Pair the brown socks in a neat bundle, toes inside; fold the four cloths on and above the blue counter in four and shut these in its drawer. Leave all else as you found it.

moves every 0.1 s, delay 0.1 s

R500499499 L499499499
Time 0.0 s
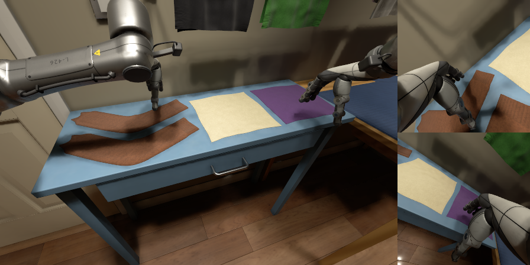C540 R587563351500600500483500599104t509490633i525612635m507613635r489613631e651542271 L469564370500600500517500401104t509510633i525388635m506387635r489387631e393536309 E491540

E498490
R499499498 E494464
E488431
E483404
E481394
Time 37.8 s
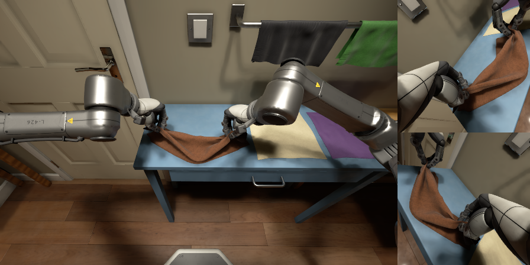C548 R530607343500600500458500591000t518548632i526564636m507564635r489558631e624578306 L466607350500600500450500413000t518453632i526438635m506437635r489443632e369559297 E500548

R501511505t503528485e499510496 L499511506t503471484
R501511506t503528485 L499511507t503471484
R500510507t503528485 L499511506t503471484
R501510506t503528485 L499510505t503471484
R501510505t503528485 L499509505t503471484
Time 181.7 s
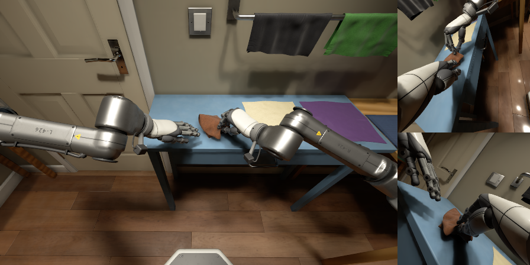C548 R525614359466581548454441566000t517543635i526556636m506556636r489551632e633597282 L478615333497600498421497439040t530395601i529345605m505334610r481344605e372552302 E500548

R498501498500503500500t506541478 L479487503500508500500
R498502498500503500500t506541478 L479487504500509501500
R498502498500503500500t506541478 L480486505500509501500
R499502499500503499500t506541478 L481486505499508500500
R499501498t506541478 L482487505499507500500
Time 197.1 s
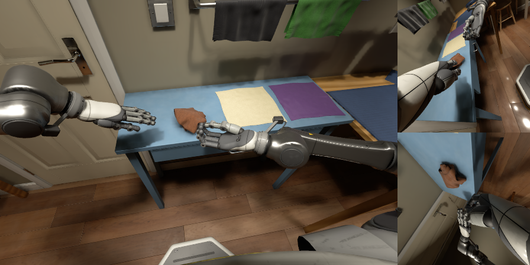C550 R509584336428445542441581506000t528592609i525601618m505591620r486585615e641581289 L442602329497600498415497447040t530395601i529345605m505334610r481344605e355529263 E490550

R518520510448513538500e498513492
R520524508450513538500e499513491
R521527506453512539500e499513490
R521530503455512539500e499513490
R521531500458513538500e499512490
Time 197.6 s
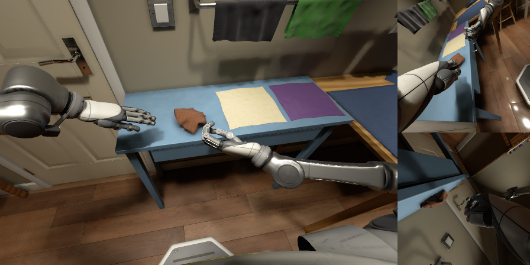C550 R522598343475478594403510477000t528592609i525601618m505591620r486585615e641587285 L442602329497600498415497447040t530395601i529345605m505334610r481344605e355530263 E490550

R521532497462513537500e499510491
R520531495466514537500e498511491
R519530494469514535500t500502499e498511491
R519528492472514533500e498510491
R518525491476514531500e499509491
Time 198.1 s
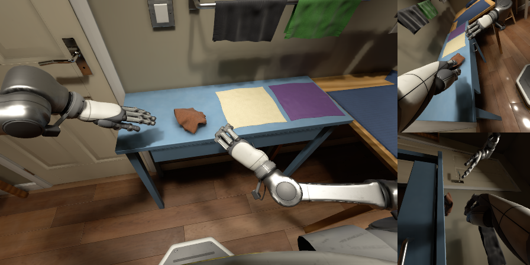C550 R533617342494534594419443516000t528592609i525601618m505591620r486585615e640592280 L442602329497600498415497447040t530395601i529345605m505334610r481344605e355530263 E490550

R517523490479515529500e498509492
R516521490482514526500t500501499e498508493
R514519490486513523500e498508494
R513516491488512520500e498507495
R512512492490511517500e499505496
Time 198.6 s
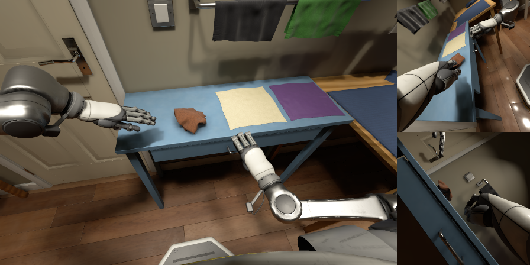C550 R542630336491561579462425554000t528592609i525601618m505591620r486585615e640596275 L442602329497600498415497447040t530395601i529345605m505334610r481344605e355530263 E490550

R510510492493509514500e499504496
R508508493495507511500e499503497
R505506495496505508500e499503498
R503504497497504505500e499503499
R502501498
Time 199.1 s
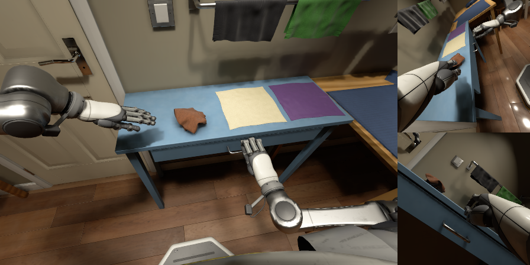C550 R546635333487568572487427567000t528592609i525601618m505591620r486585615e640597273 L441602329497600498415497447040t530395601i529345605m505334610r481344605e355530264 E490550

hold
Rt500501499
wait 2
Rt500499501i499491500
Rt496481514i499498509m500503503r500501502
Rt489448525i499506516m501509509r501507508
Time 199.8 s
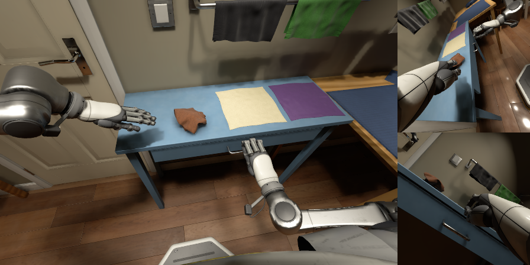C550 R547636333488568572488427567000t527590610i525600619m505591620r486585615e640598273 L441602329497600498415497447040t530395601i529345605m505334610r481344605e355530264 E490550

Rt484418523i500514513m501515512r502517514
Rt486422510i500511506m501514510r503522513
Rt491446498i500502502r502519507
Ri500501500m501506502
Rt499491497m500504501
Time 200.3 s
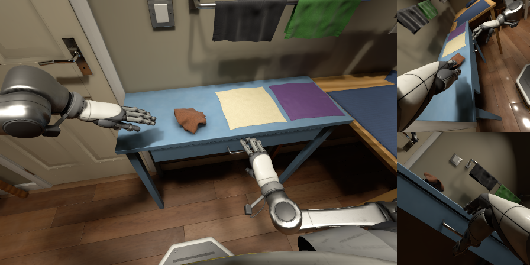C550 R547636333488568572488427567101t509494634i525612635m506609634r488612631e640598273 L441602329497600498415497447040t530395601i529345605m505334610r481344605e355530264 E490550

Ri500501500
Rt500502501i500498501m500498501r500497500
Rt500503502i500497501
Rt501506501i500496500m500496500r500497500
R500500500501500500500i500497500m500497500r500497500
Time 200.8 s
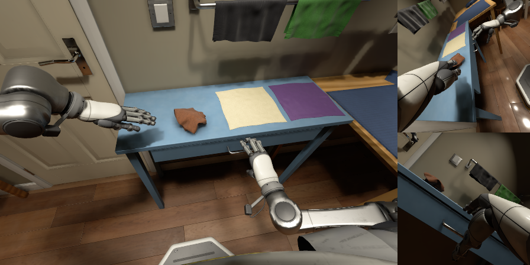C550 R547636333488568572488427567103t509491633i525610636m506610636r488611631e640598273 L441602329497600498415497447040t530395601i529345605m505334610r481344605e355530264 E490550

Rt501505500i500499499m500496500r500495500
Rm500496500
Rt501504500i501501498m500495500r500495500
R501499500501500500500t500502500i501503499m500501500r500498500
R501500500t500512501i500501500m500498500r500498500
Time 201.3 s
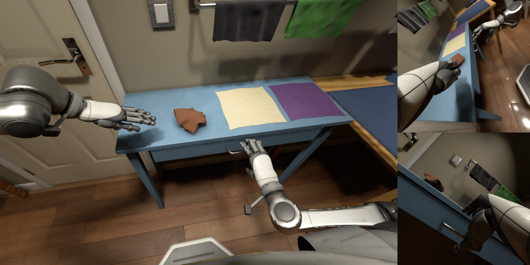C550 R547636333488568573488426567089t510499634i525604637m506604635r489604631e640598273 L441602329497600498415497447040t530395601i529345605m505334610r481344605e355530264 E490550

Rt500502500i500503499r500498500
R500500500501500501500t500503500i500498499m500495500r500494500
R500500501t500500499i500494499m500495500r500494500
R501500501501500500500t501503500i500492500m500495500r500494500
R501500501t501504500i500491500m500495500r500496500
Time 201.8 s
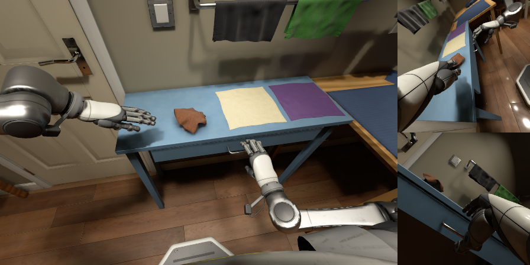C550 R547636334487566574489425565079t511505634i525601636m506599635r489598631e640598273 L441602329497600498415497447040t530395601i529345605m505334610r481344605e355530264 E490550

R500500501t501505500i500491500m500495500r500495500
R500500501501500500500i500497500m500495500
R500500501t501504500i500497500m500495500r500495500
R501501501t501504500i500496500m500495500
R501501501501500500500t501505500i500497500m500495500r500495500
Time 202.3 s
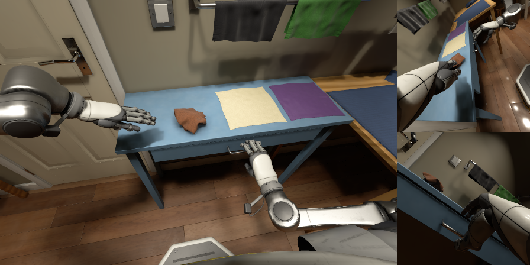C550 R547637335487566574489425565065t512511634i525592636m506592635r489591631e640598273 L441602329497600498415497447040t530395601i529345605m505334610r481344605e355530264 E490550

R500500501t501504500i500496500m500495500
R500500501t501504501i500496500m500495500r500495500
R500501501t501504501i500496500m500496500
R500501501501500500500t501504500i500495500m500495500r500495500
R500500502t501504500i500495500m500496500
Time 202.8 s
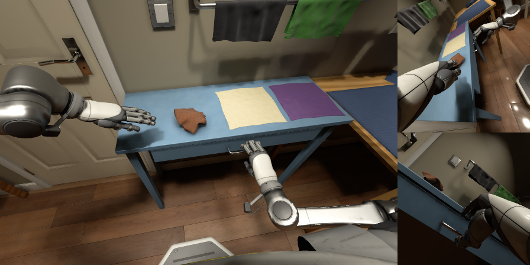C550 R547637336487565575489424564051t513518635i525586636m506584636r489584631e639598273 L441602329497600498415497447040t530395601i529345605m505334610r481344605e355530264 E490550

R500500502t501504500i500494500m500495500r500495500
R500501502t501504500i500495500m500496500
R500501501t501504500i500494500m500495500r500496500
R500501501i500498500m500499500r500496500
R499501502t501511498i500493498m500496499
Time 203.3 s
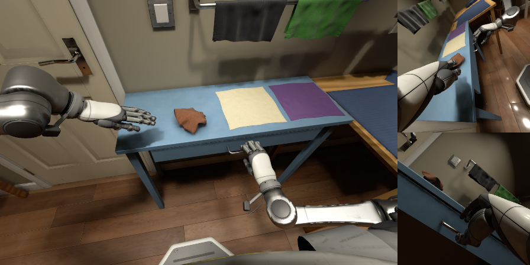C550 R547638337487564575489424563037t514524634i525577636m506577636r489578631e639599274 L441602329497600498415497447040t530395601i529345605m505334610r481344605e355530263 E490550

R499502503t500501500i500498500m500498500r500500501
R499503504t500501500i500499500m500499500r500499500
R499504506t500504500i500497500m500499500
R499505507t500500501i500499500r500498500
R499506507t500502500i500498500
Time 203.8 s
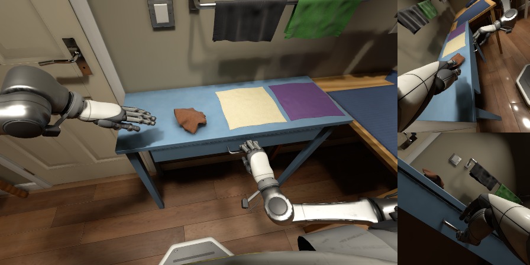C550 R547640340487564575489424563027t515530634i525572635m506574635r489575631e638600274 L441602329497600498415497447040t530395601i529345605m505334610r481344605e355530264 E490550

R498507507t500498500i500501500m500499500r500499500
R498507508r500499500e496503508
R499506508t500499500m500499500r500499500e496502508
R499506507r500499500e496502505
R499505506t500501500r500499500e497502503
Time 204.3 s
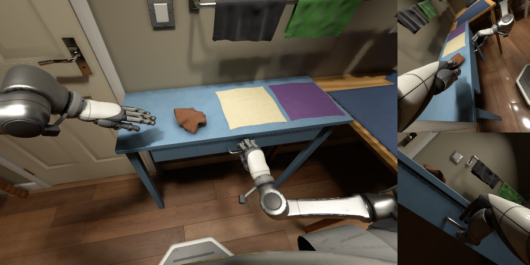C550 R546644344487564575489423563028t515528634i525573635m506573635r489573631e636601277 L441602329497600498415497447040t530395601i529345605m505334610r481344605e355529263 E490550

R499504504t500506499i500497500m500499500e497502503
R500502503t500501500i500499500
Rt500503500i500499500
Rt500498500
Rt500498500
hold
R500500499t500502500i500498500m500497500r500497500
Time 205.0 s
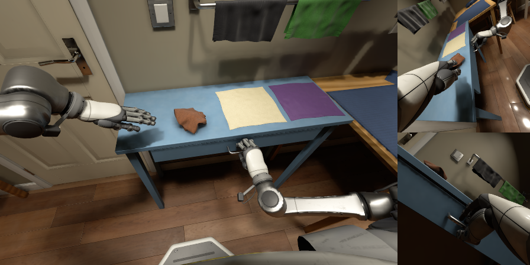C550 R546646346487564575489424563025t515530634i525571635m506572635r489573631e635602278 L442602329497600498415497447040t530395601i529345605m505334610r481344605e355530263 E490550

Rt500506499i500497500m500499500
Rt500500501i500499500r500499500
Rt500502500i500499500m500499500r500499500
Rt501511497i499494498m500496499r500497500
Rt500502500i500497500m501498500
